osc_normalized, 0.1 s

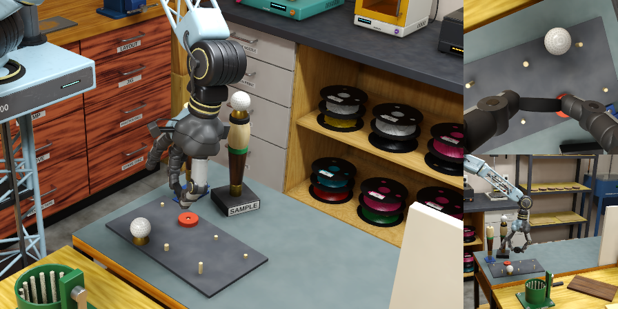R 712 -17 1022, -18 -14 -97, -89 45 10, 38, tips 0 -32 176, 30 95 176, 0 29 178, -30 95 176. Base. Camera 1508 -875 1760, -54 69 -49, 77 63 4

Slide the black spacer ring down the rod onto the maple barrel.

[-0.011, 0.013, 0.050, 0.080, -0.047, -0.003, 0.69, 0.000, 0.000, 0.000, 0.000, 0.000, 0.000, 0.000, 0.000, 0.000, 0.000, 0.000, 0.000, 0.000, 0.000, 0.000]
